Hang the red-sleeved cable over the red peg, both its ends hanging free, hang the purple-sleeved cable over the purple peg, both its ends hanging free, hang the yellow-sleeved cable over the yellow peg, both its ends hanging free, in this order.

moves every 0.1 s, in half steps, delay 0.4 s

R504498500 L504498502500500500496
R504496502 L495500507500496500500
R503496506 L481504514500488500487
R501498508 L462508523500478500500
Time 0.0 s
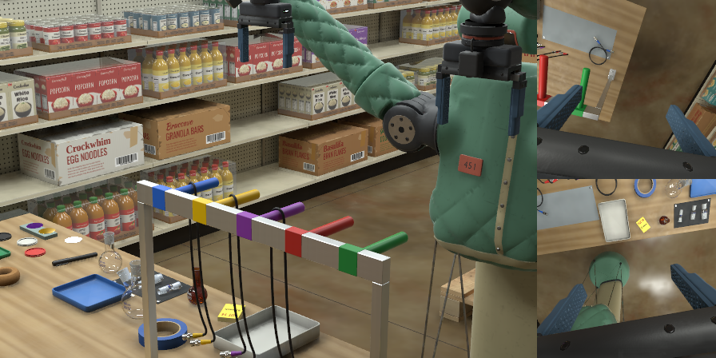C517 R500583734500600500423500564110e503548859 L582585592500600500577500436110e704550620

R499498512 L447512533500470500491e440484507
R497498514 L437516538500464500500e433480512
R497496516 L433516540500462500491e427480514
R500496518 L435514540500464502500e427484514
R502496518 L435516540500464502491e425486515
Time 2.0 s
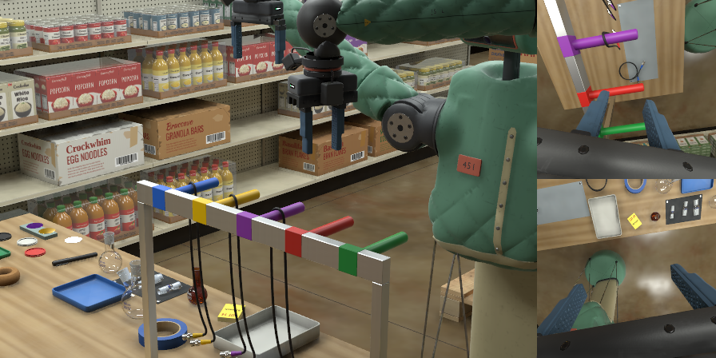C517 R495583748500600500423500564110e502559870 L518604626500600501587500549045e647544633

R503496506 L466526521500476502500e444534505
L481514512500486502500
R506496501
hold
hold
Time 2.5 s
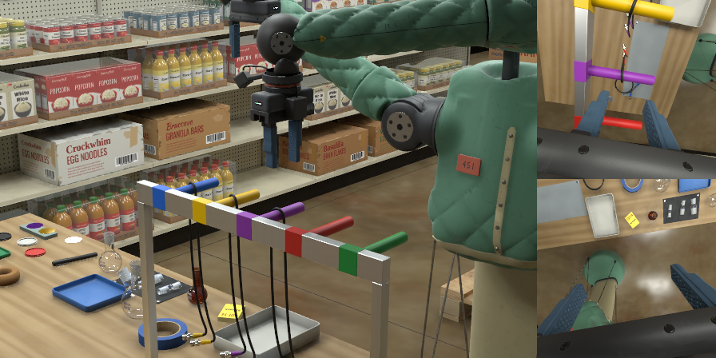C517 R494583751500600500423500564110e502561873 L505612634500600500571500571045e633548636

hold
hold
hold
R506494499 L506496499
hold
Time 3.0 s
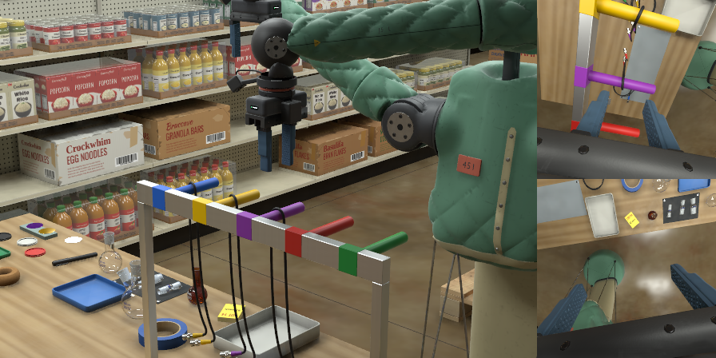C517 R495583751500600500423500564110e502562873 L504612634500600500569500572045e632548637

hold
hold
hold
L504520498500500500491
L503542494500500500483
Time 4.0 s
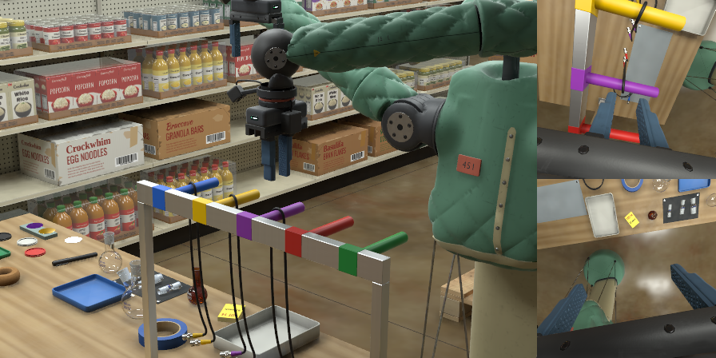C517 R495583751500600500423500564110e502561873 L504620633500600500569500572028e632551635

L504526500e480524496
L504518500e482520496
L504512500e482518498
L504504500
L504502500
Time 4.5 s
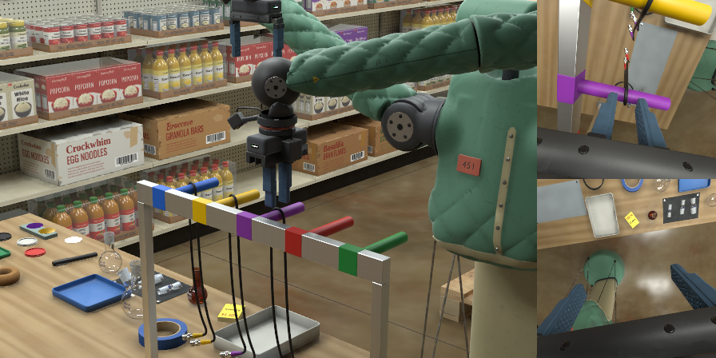C517 R495583751500600500423500564110e502561873 L504630632500600500569500572025e631554633

hold
hold
L504502500500500500475
hold
hold
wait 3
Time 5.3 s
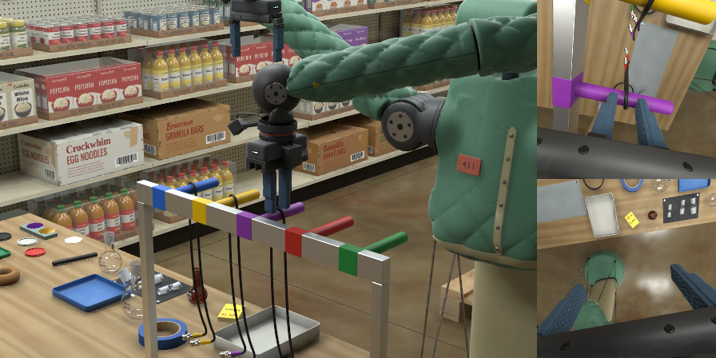C517 R495583751500600500423500564110e502561873 L504631632500600500569500572025e631555632

L504498500
L504490500
L504480500
L504468500
L504470502
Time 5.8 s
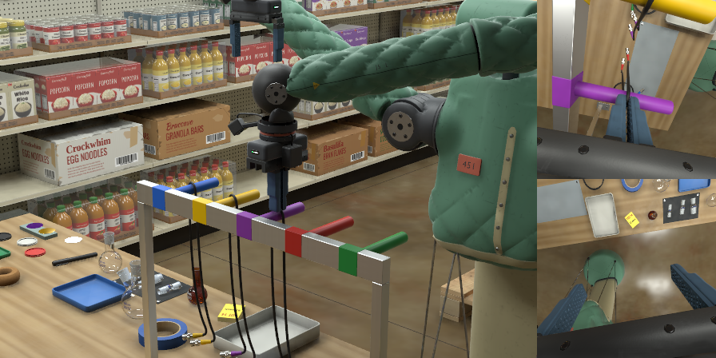C517 R495583751500600500423500564110e502561873 L504631632500600500569500572004e631555632

L504480502
L504492502
hold
hold
hold
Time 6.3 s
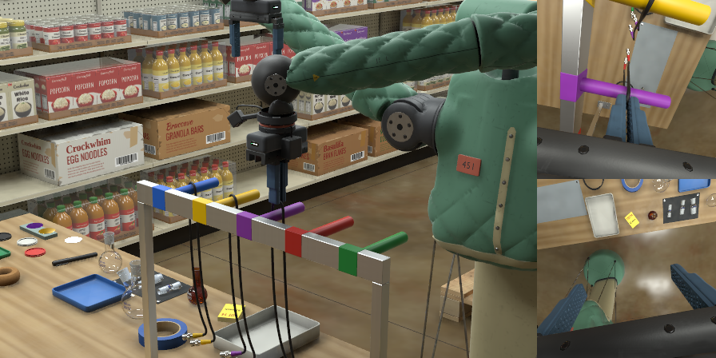C517 R495583751500600500423500564110e502561873 L504627632500600500569500572004e631553633

hold
L513496511
L524496520e500498502
L533494529e506492503
L539496535e510492501
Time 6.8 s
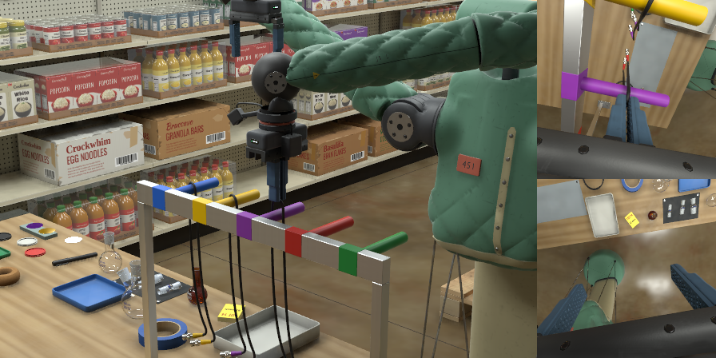C517 R495583751500600500423500564110e502561873 L504626632500600500569500572004e631553633

L544498540e514492501
L548496544e520488500
L558496541e528488496
L568496538e536486493
L573498530e541488492
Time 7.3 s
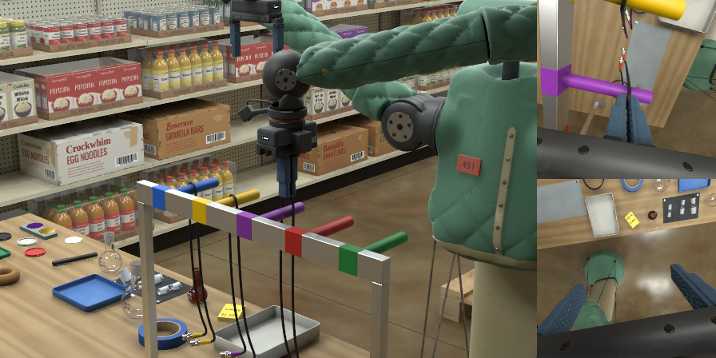C517 R495583751500600500423500564110e502561873 L511626639500600500569500572004e638548633

L576496523e545488490
L573496512e545494488
L566496500e541498486
L555498483e535506483
L541498466e526512480
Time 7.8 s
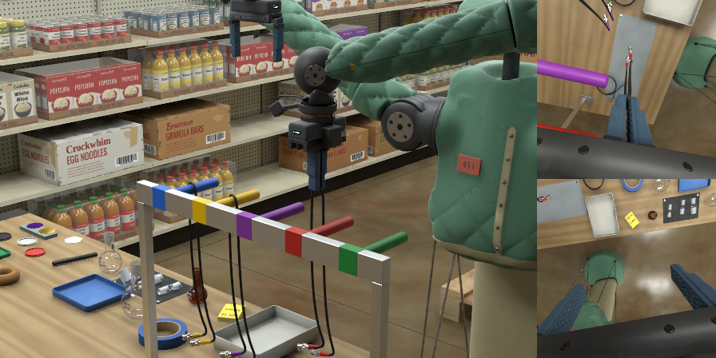C517 R495583751500600500423500564110e502561873 L529626649500600500569500572004e652542632

L526498450e514518481
L513496439e504522480
L498496432e490524481
L486498429e478526482
L476498430e467530485
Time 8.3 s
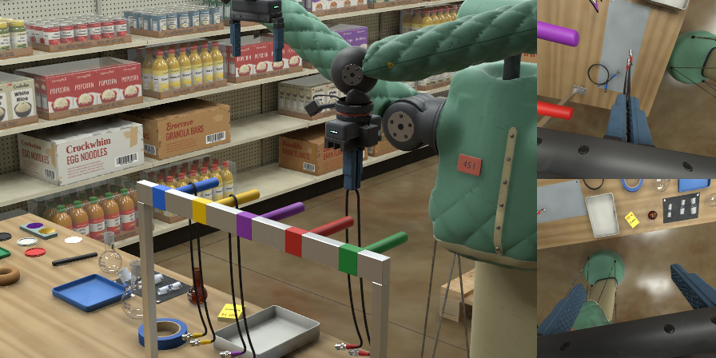C517 R495583751500600500423500564110e501561873 L541626643500600500569500572004e664542628

L470498432e461530487
L465500441e453530490
L461502449e447528495
L462510457e445530495
L469516465e449530494
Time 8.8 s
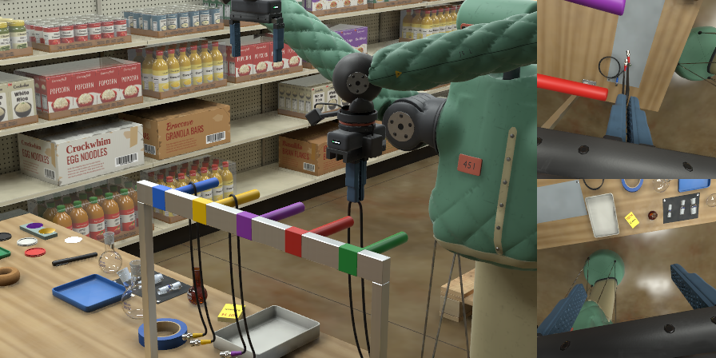C517 R495583751500600500423500564110e501562873 L537626627500600500569500572004e662548624

L475514472e455530494
L482512479e461526495
L491506489e470518499
L500500496
hold
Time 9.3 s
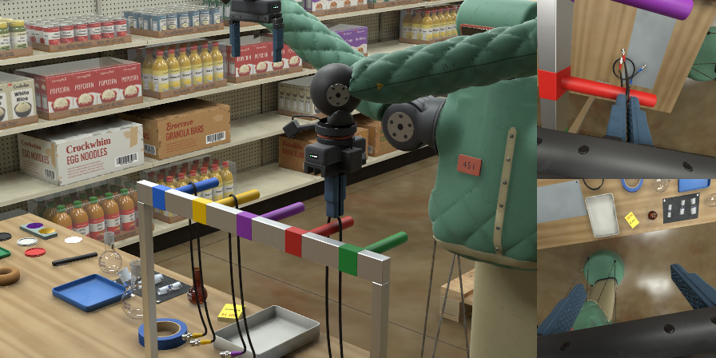C517 R495583751500600500423500564110e501562873 L527630614501600500569500572004e652554623

hold
hold
hold
hold
hold
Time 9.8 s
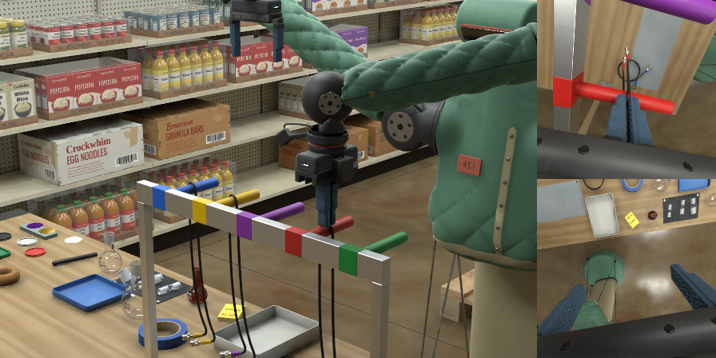C517 R495583751500600500423500564110e502562873 L525631612500600500569500572004e651555623

hold
hold
hold
hold
L504498500500500500532
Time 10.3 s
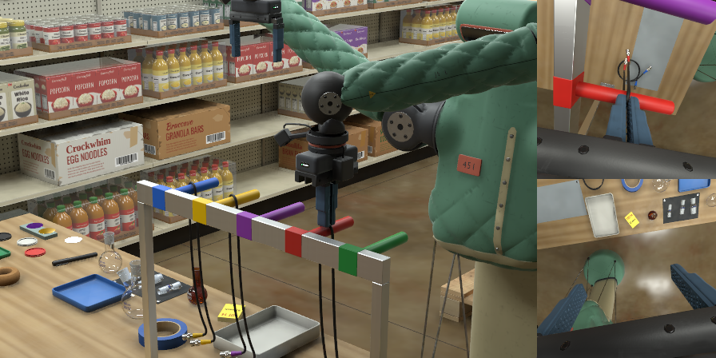C517 R495583751500600500423500564110e501562873 L525631612500600500569500572004e651555622

hold
hold
hold
hold
hold
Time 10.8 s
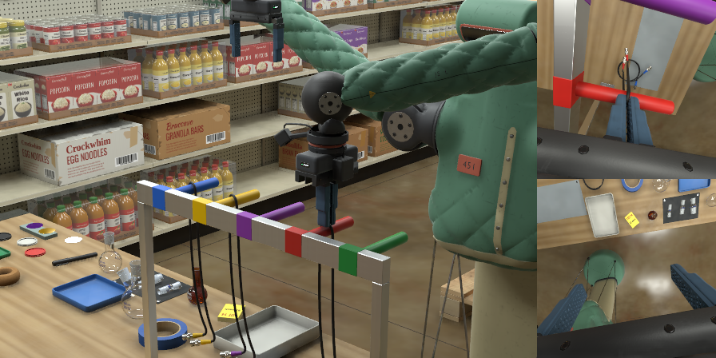C517 R495583751500600500423500564110e501562873 L525631612500600500569500572004e651555622

L502486502
L500466504
L486450519
L465446541e450492528
L447458557e431494536
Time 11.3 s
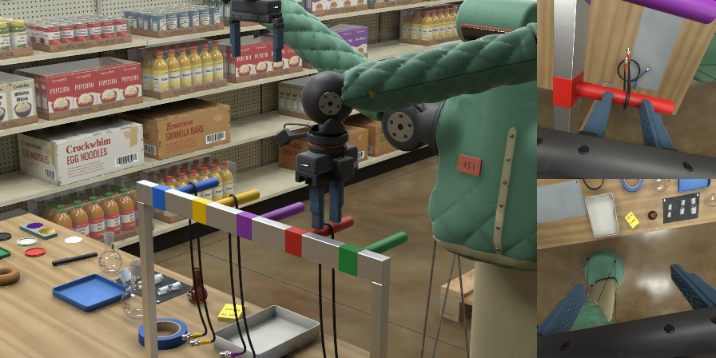C517 R495583751500600500423500564110e501562873 L525631612500600500569500572036e651555623

L436474568e419502537
L432490570e417510535
L432494572e415512540
L436494568e417514541
L434492570e414518546
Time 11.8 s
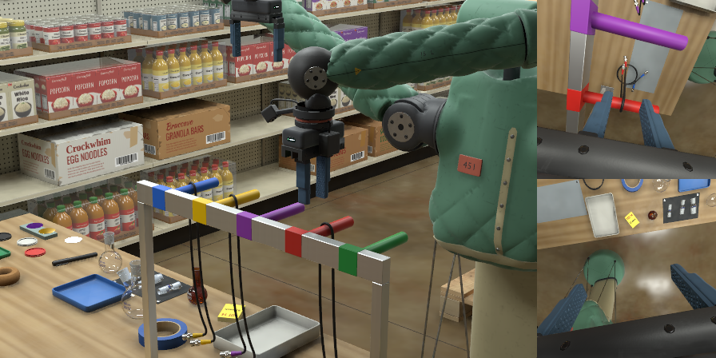C517 R495583752500600500423500564110e501562873 L514620623500600500569500572036e641551630

L432496572500500502500e412522548
L432502572e412526548
L443508563e421530541
L458510546e435530534
L474508528e452526522
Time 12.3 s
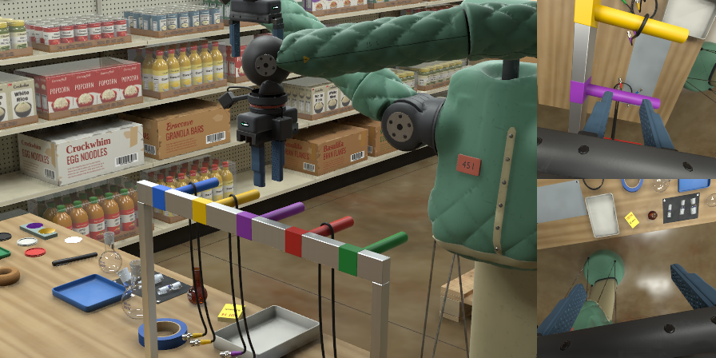C517 R495583751500600500423500564110e502561873 L496619639500600500569500572036e622552641

hold
hold
L506496499
hold
hold
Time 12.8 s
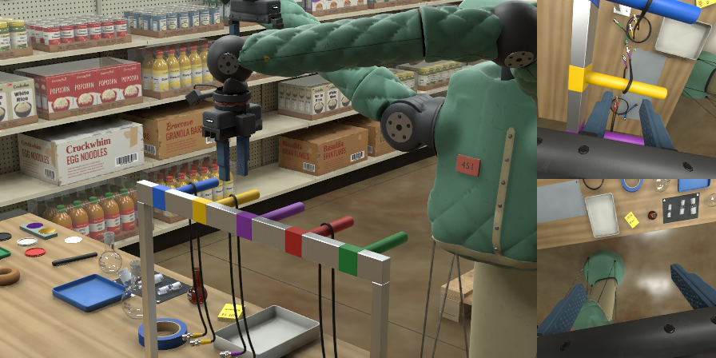C517 R495583751500600500423500564110e502561872 L483622652500600500569500572036e611554647

L502498502
hold
hold
hold
L504514502500500500492
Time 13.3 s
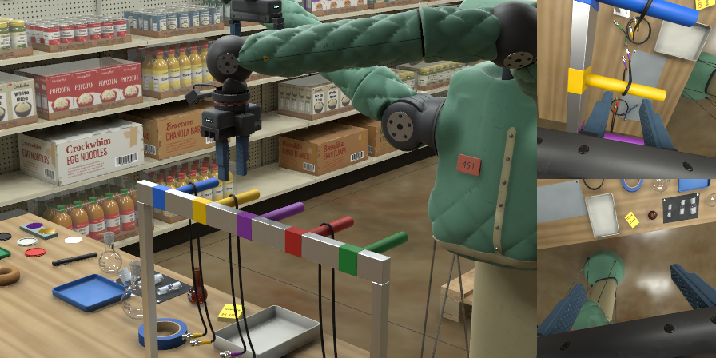C517 R495583751500600500423500564110e502561873 L484622652500600500569500572036e611554647

L504532502500500500489
L504538502
L504528500
L504518500
R506496501 L504512500e480518506
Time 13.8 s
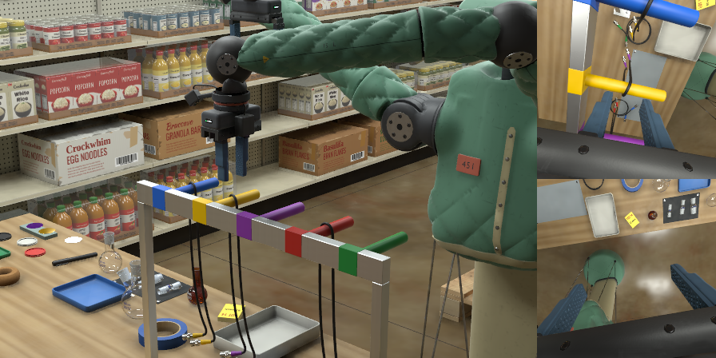C517 R495583751500600500423500564110e502561873 L484624652500600500569500572036e611556646

hold
L504500502
hold
L504498500500500500475
hold
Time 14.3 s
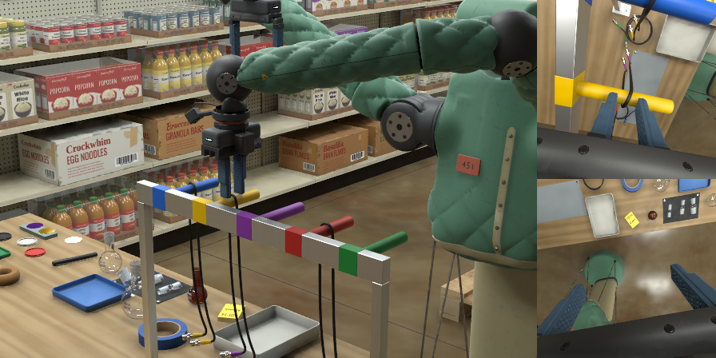C517 R495583751500600500423500564110e502561873 L484631652500600500569500572025e610557646

hold
hold
hold
hold
L504492502
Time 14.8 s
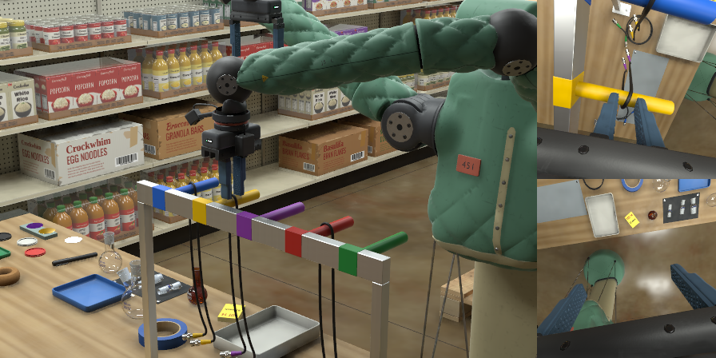C517 R495583751500600500423500564110e502561873 L484631652500600500569500572005e610557646

L504484500
L504476500
L504468500
L504470500
hold
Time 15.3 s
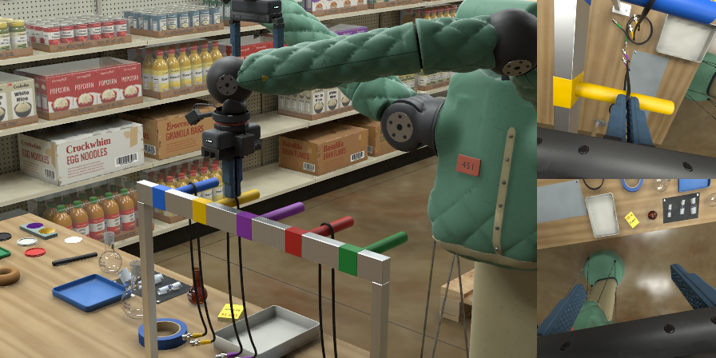C517 R495583751500600500423500564110e502561873 L484631652500600500569500572004e611557646

L504494502
hold
hold
hold
hold
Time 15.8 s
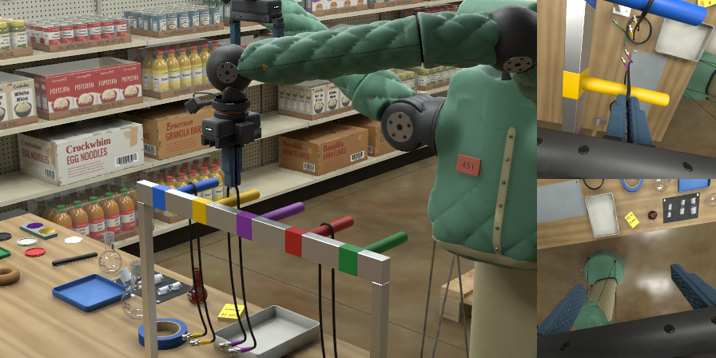C517 R495583751500600500423500564110e502561873 L484626652500600500569500572004e611556646

L506494499
hold
hold
hold
hold
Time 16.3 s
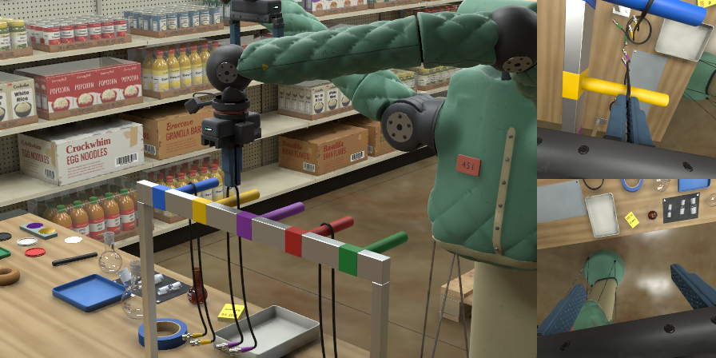C517 R495583751500600500423500564110e502561873 L484626652500600500569500572004e611556646

hold
hold
L513496511
L524496520e496498504
L533496527e504492504
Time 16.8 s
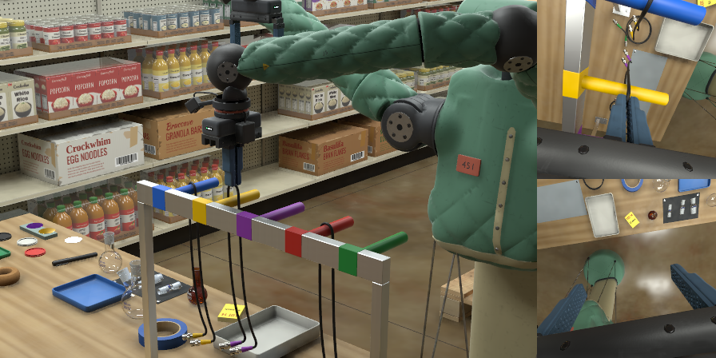C517 R495583751500600500423500564110e502561873 L484625652500600500569500572004e611556646

L539496535e508490501
L544496540e512490499
L548494542e514488499
L558498541e522486496
L567496536e532482493
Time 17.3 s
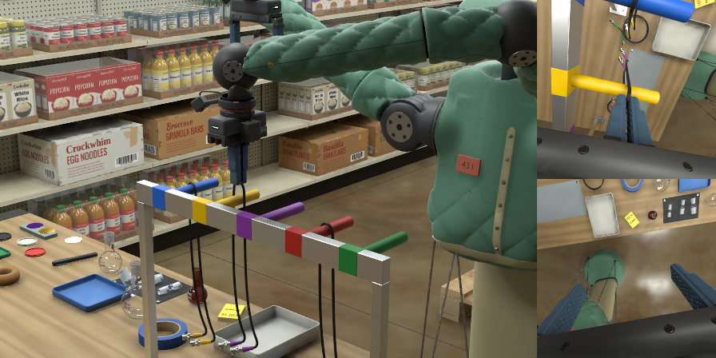C517 R495583751500600500423500564110e502561873 L488626657500600500569500572004e616551646

L573496530e537482489
L576494523e539484487
L573496512e539488485
L568498498e537494483
L555498481e530500479
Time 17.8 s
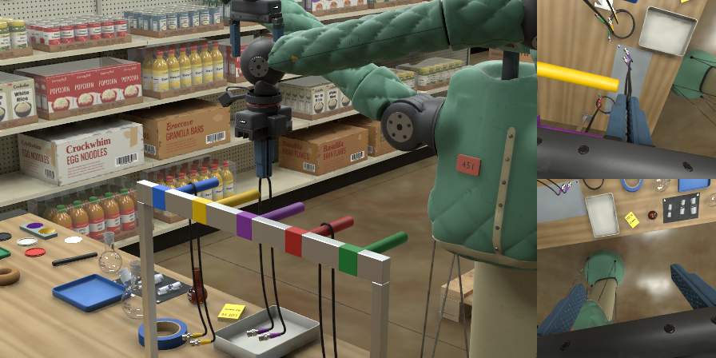C517 R495583751500600500423500564110e502561873 L504625668500600500569501572004e627544645

L543496466e524508478
L526496452e514514477
L513498441e504522476
L498496434e492526479
L486496429e480530482
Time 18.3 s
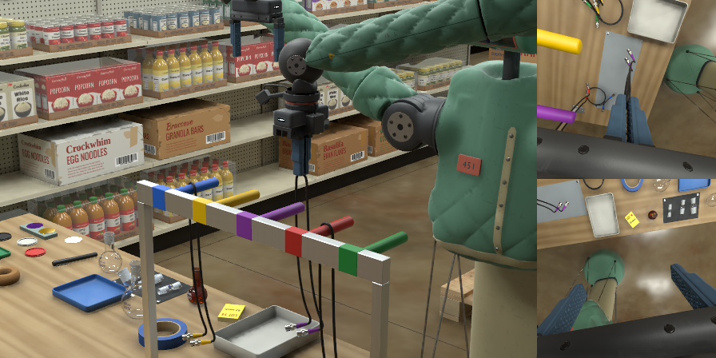C517 R495583751500600500423500564110e502561873 L518625667500600500569500572004e641540640

L478498430e471532485
L472498434e465534487
L465500441e455536492
L461504449e449538496
L462510459e448538499
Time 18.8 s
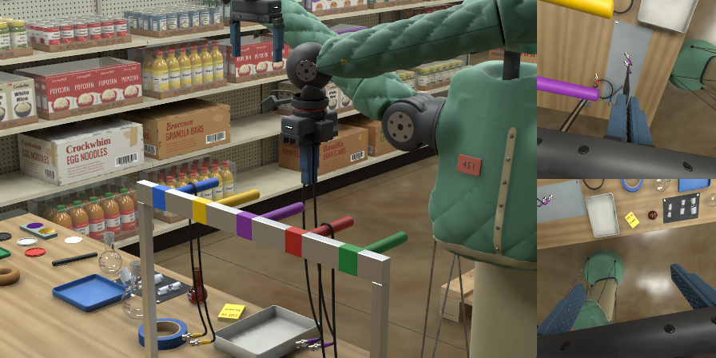C517 R495583751500600500423500564110e502561873 L518625650500600500569499572004e642545634

L469518465e452538498
L475518472e458534498
L482516478e462532497
L491508487
L500500496
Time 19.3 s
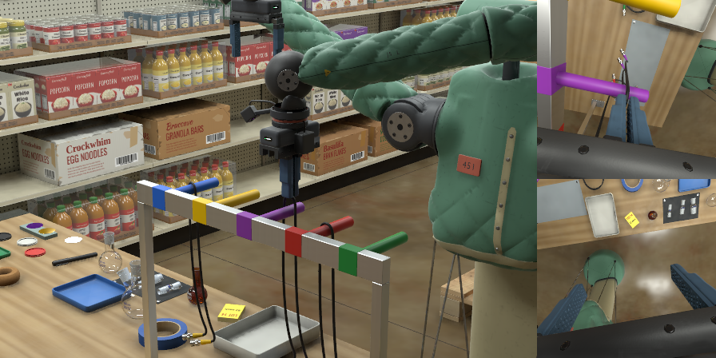C517 R495583751500600500423500564110e502561873 L508628636500600500569499572004e634552633

hold
hold
hold
hold
hold
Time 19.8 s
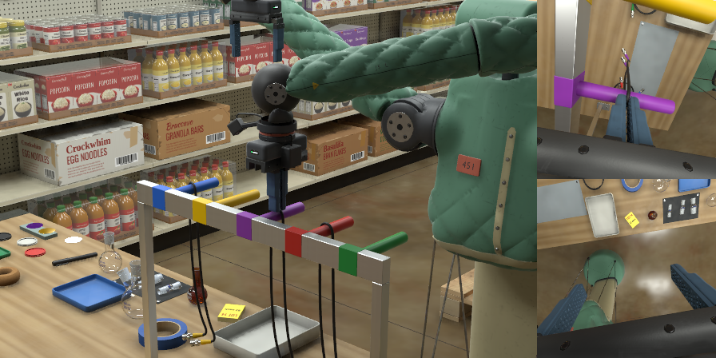C517 R495583751500600500423500564110e502561873 L504631632500600500569500572004e631554632

hold
hold
hold
L504496500500500500532
hold
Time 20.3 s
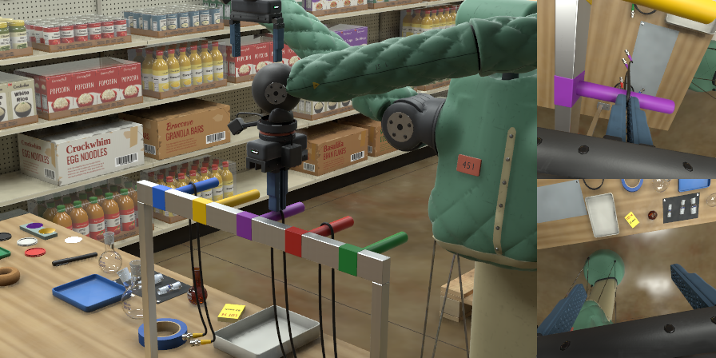C517 R495583751500600500423500564110e502561873 L504631632500600500569500572004e631555632

hold
hold
L504496502
L502482504
L499462506
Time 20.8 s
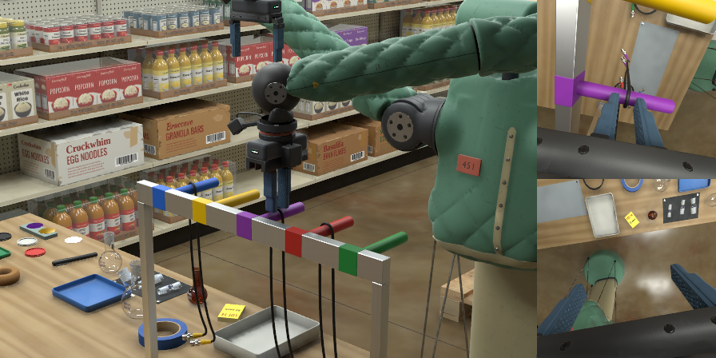C517 R495583751500600500423500564110e502561873 L504631632500600500569500572036e631555632

L480448524
L460448546e441500541
L441462563e424504553
L434480570e418516551
L430492572e412526552
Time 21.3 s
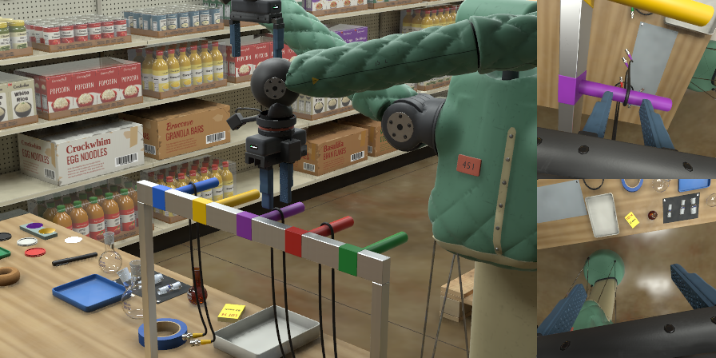C517 R495583751500600500423500564110e502561873 L502625634500600500569500572036e629553634

L434494568e415528556
L434492570e415532558
L436492572e413536562
L436498572e413542564
L434504572e412548568
